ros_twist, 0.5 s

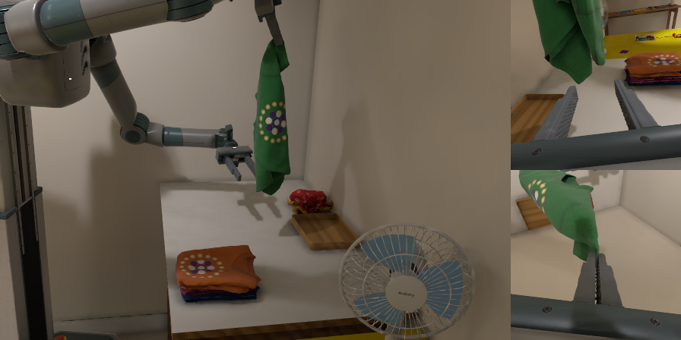R 691 136 1450, 33 54 -77, -8 83 55, 3. L 619 233 978, 43 -87 -25, -90 -44 0, 60. Base. Camera 671 -1387 1539, -2 95 -32, 100 4 5

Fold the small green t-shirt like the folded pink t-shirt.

right_twist: {linear: {x: 0.001, y: 0.000, z: 0.000}, angular: {x: 0.00, y: 0.00, z: 0.00}}
right_gripper: {position: 0.000}
left_twist: {linear: {x: 0.009, y: -0.056, z: 0.016}, angular: {x: -0.13, y: -0.07, z: 0.03}}
left_gripper: {position: 0.045}
cmd_vel: {linear: {x: 0.000, y: 0.000}, angular: {z: 0.000}}
